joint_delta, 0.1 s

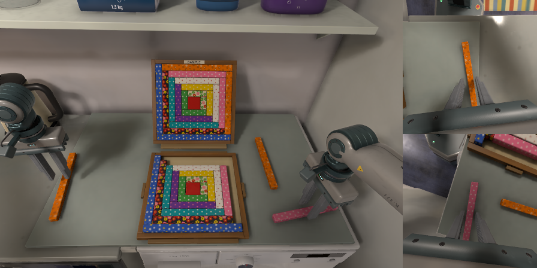R joints 75 73 -80 100 -96 86 -83, 540 -518 895, 0 -1 -100, 94 35 -1, 33. L joints 82 45 -87 118 84 -90 -91, 529 208 916, 0 0 -100, -29 96 0, 33. Torso joints 706. Base. Camera 174 -250 1492, 71 8 -70, 13 -99 2

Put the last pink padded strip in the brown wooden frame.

R492499498498495489500500 B500500500
